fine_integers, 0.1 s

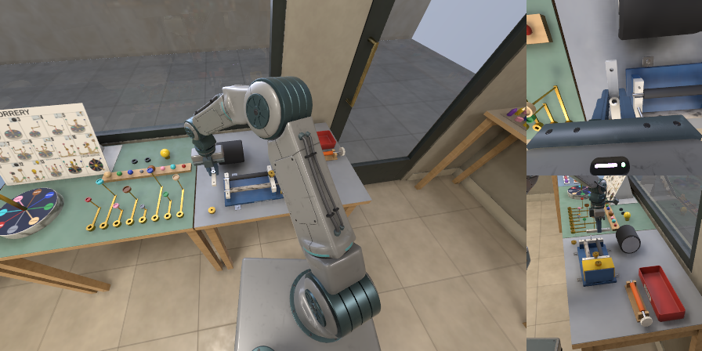R 493 364 84, -1 -1 -100, 20 -98 1, 16. Base. Camera -1 152 694, 62 2 -79, 2 -100 0
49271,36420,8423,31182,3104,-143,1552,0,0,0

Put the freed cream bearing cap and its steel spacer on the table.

50234,38047,4812,31215,3128,-66,0,-26,1,2
